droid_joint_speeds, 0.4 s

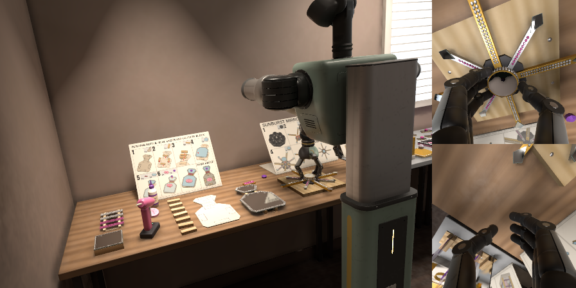R joints 93 64 -113 115 -71 -7 94, 429 -341 86, -1 1 -100, 70 71 0, 21, tips 0 -20 145, 23 18 146, 0 18 146, -23 19 147. L joints 91 -6 -116 99 -63 -3 81, 374 -82 48, -1 0 -100, 38 92 0, 52, tips 0 33 144, 23 -29 146, 0 -36 147, -23 -26 146. Torso joints 760. Base. Camera -828 753 605, 92 -29 -25, -32 -94 -10

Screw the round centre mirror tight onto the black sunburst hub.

[0.00, 0.00, 0.00, 0.00, 0.00, 0.00, 0.00, 0.83, 0.000, 0.000, 0.000, 0.000, 0.000, 0.000, 0.000, 0.000, 0.000, 0.000, 0.000, 0.000, 0.24, -0.13, -0.26, 0.04, 0.33, 0.19, -1.84, 0.71, 0.000, 0.000, 0.000, 0.000, 0.000, 0.000, 0.000, 0.000, 0.000, 0.000, 0.000, 0.000, -0.002, 0.000, 0.000, 0.000]
